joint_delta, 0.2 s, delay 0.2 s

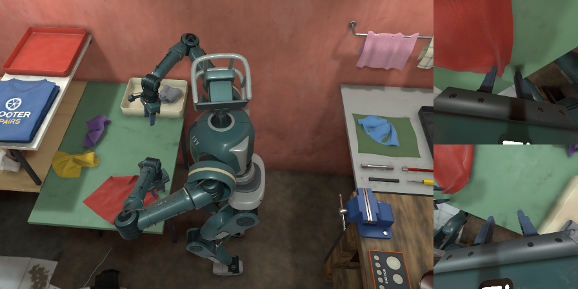R joints 114 58 -101 129 99 -81 34, 374 -187 1010, 17 11 -98, 59 -81 1, 50. L joints 83 32 -105 126 74 -79 45, 309 87 826, 1 1 -100, -78 -62 -1, 38. Torso joints 362. Base. Camera -42 918 2274, 6 -61 -79, -100 -8 -1

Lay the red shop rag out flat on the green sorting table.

R494466495479506491558486 L534533537528556472535500 B500500500
